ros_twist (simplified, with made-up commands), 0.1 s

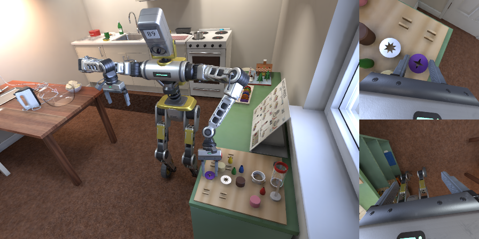R 373 -155 306, 0 0 -100, 0 -100 0, 110. L 507 381 33, 56 14 -82, 24 -97 0, 50. Base. Camera 1116 524 831, -74 -33 -59, -33 94 -10

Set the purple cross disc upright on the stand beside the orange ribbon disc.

right_twist: {linear: {x: 0.000, y: 0.000, z: 0.000}, angular: {x: 0.00, y: 0.00, z: 0.00}}
right_gripper: {position: 0.110}
left_twist: {linear: {x: 0.001, y: 0.000, z: 0.040}, angular: {x: 0.00, y: 0.00, z: 0.00}}
left_gripper: {position: 0.048}
cmd_vel: {linear: {x: 0.000, y: 0.000}, angular: {z: 0.00}}
